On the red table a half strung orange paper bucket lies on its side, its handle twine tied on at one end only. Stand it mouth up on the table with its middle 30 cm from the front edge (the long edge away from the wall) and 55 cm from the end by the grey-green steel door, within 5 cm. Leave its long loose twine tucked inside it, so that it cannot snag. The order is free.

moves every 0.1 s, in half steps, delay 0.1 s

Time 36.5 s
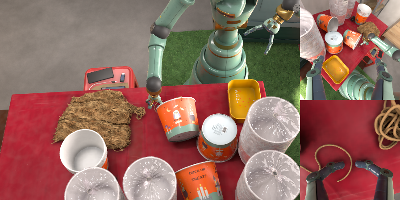C560 R479860445498600492405500531015t500487584i500513585e488803509 L575756450437567462436482574083t500550596i500451597e653765469

hold
Ri500495500
Rt500503500i500495500
Ri500495500
Rt500503500i500495500
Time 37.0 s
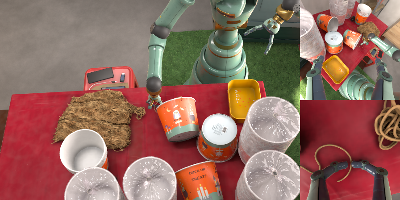C560 R479860445498600492405500531003t500492584i500507584e488803509 L575756450437567462436482574083t500550596i500451597e653765469

Rt500503500i500495500
Rt500504500i500495500
Rt500504500i500495500
Rt500504500i500495500
Rt500501499i500498499
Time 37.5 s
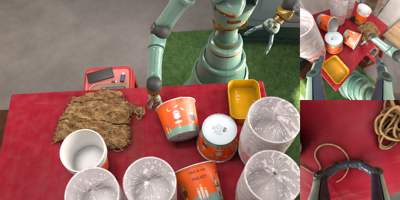C560 R479860445497600492405500531000t500495585i500503586e488803509 L575756450437567462436482574083t500550596i500451597e653765469

Rt500503497i500494496
Rt500505496i500492494
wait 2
R499500503498500501500
R499496503496498500500
R501488502493496500500
R503480501491492501500
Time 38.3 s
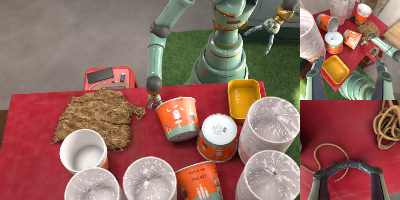C560 R479859445497599490405500530000t500495585i500502585e488803510 L575756449437567462436482574083t500550596i500451597e653765469

R503476501484488501500
R504476500479486501500
R507476500475482501500
R507478500472480501500
R507480500471480502500
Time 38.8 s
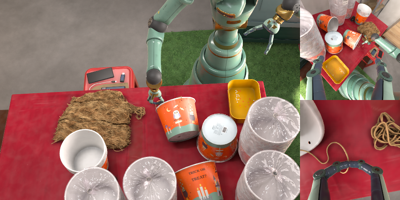C560 R480853444498597474402503519000t500495585i500502585e486802518 L575756450437567462436482574083t500550596i500451597e653765469

R509482499471480502500
R509480499471480502500
R510480496471480502500
R512480497471480502500
R512480497472480501500
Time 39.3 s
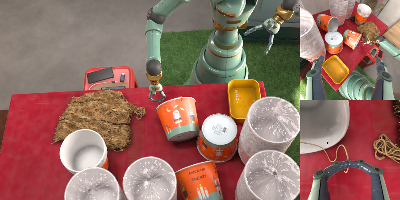C560 R482847443504586449400504498000t500495585i500502585e485800527 L575756450437567462436482574083t500550596i500451597e653765469

R514480496472480501500e484484520
R516480495469480500500
R517482494469478500500
R517482494471478502500
R517484494471480502500
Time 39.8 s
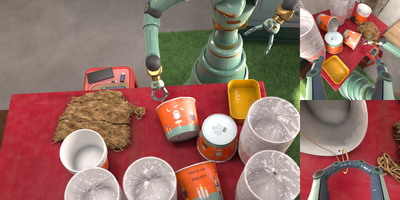C560 R486840441515569429402499478000t500495585i500502585e481796533 L575756450437567462436482574083t500550596i500451597e653765469

R520488494469478500500
R519494493472480501500e463466483
R516500492475484501500e496498490
R515500493477484500500e535534507
R516498495477484500500
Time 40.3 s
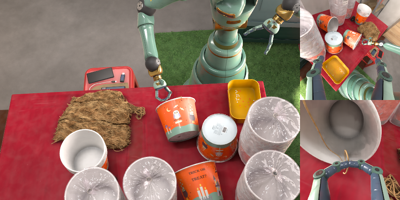C560 R492837439529549418408490462000t500495585i500502585e476790531 L575756449437567462436482574083t500550596i500451597e653765469

R514498496482488502500
R511500498488492503500
hold
R501502502497498499500
hold
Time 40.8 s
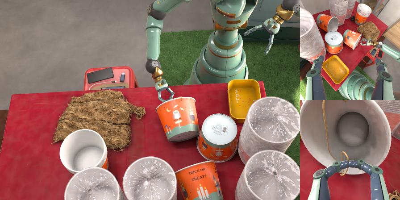C560 R495836437536538415412483456000t500495585i500502585e486799533 L575756450437567462436482574083t500550596i500451597e653765469

hold
hold
hold
hold
hold
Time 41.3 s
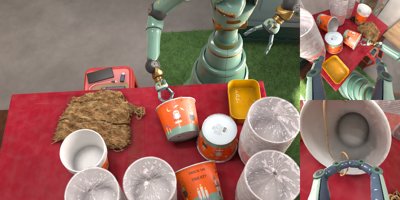C560 R495836437537537415412483455000t500495585i500502585e486799533 L575756450437567462436482574083t500550596i500451597e653765469

hold
hold
hold
hold
R500502500
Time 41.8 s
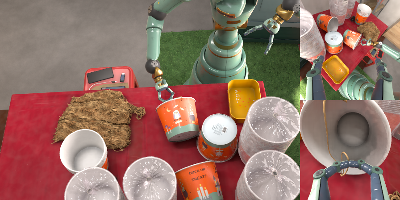C560 R495836437537537415412483455000t500495585i500502585e486799533 L575756450437567462436482574083t500550596i500451597e653765469

R503506493
R507510484
R511516469
R516522454
R523526443
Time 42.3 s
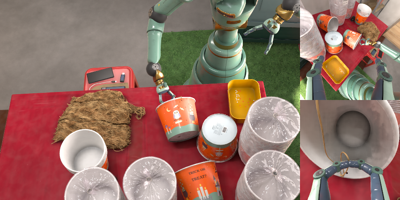C560 R496838433537537415412483455000t500495585i500502585e487801529 L575756450437567462436482574083t500550596i500451597e653765469

R527528438
R527528438
R528528440
R528526443
R526522451
